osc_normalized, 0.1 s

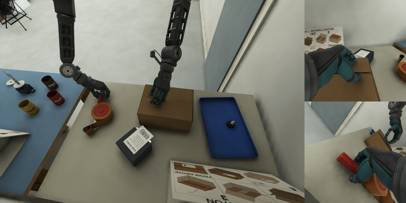R 76 -305 826, 20 -1 -98, 7 100 1, 42, tips 15 18 124, 23 75 125, 6 75 125, -10 40 67. L 223 -18 941, 19 -51 -84, -97 1 -22, 44, tips 15 -17 124, 21 -76 126, 4 -76 125, -13 -77 122. Base. Camera 636 -54 1482, -58 5 -81, 14 99 -4

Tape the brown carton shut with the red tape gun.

[0.000, 0.000, 0.000, 0.000, 0.000, 0.000, 0.13, 0.000, 0.000, 0.000, 0.000, 0.000, 0.000, 0.000, 0.000, 0.000, 0.000, 0.000, 0.000, 0.000, 0.000, 0.000, 0.000, 0.000, 0.000, -0.03, 0.000, 0.000, 0.000, 0.000, 0.000, 0.000, 0.000, 0.000, 0.000, 0.000, 0.000, 0.000, 0.000, 0.000, 0.000]
